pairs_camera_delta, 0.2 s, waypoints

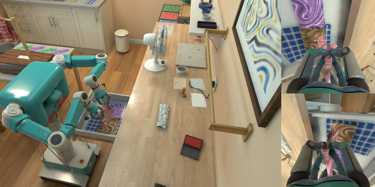R -271 160 1365, 46 65 61, -49 -38 78, 7, tips 0 -12 121, 7 0 119, 0 8 119, -10 0 120. L -246 74 1457, 43 76 48, 79 -57 21, 5, tips 0 11 120, 7 0 118, 0 -7 119, -11 0 121. Base. Camera 2011, -1 -73 -69

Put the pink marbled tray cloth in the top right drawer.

R: position x=-6 y=+6 z=+11 rotation rx=+0.0 ry=+0.0 rz=-0.1 grip=-7 thumb thumb_x=+0 thumb_y=+9 thumb_z=-4 index index_x=-11 index_y=+0 index_z=-6 middle middle_x=+0 middle_y=-11 middle_z=-6 ring ring_x=+13 ring_y=+0 ring_z=-7 | L: position x=-6 y=+6 z=+10 rotation rx=+0.0 ry=-0.2 rz=+0.1 grip=-5 thumb thumb_x=+0 thumb_y=-8 thumb_z=-4 index index_x=-9 index_y=+0 index_z=-5 middle middle_x=+0 middle_y=+10 middle_z=-6 ring ring_x=+14 ring_y=+0 ring_z=-8 | base forward=+0 left=+0 turn_left=+0.0
